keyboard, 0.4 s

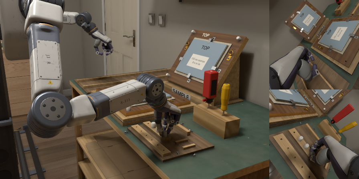R 105 450 923, 0 100 0, 68 0 73, 10, tips 15 32 124, 24 56 125, 6 58 125, -10 41 58, -21 41 52. L -165 290 1519, 0 100 0, -100 0 -1, 5, tips 18 -33 106, 18 -61 108, 6 -43 74, -10 -40 66, -21 -39 60. Base. Camera 493, 0 30 95, 100 0 0

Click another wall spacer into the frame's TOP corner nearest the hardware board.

R> d2 r33 w4 x10 index 0 -1 -1 ring 0 1 -1 little 0 1 -1
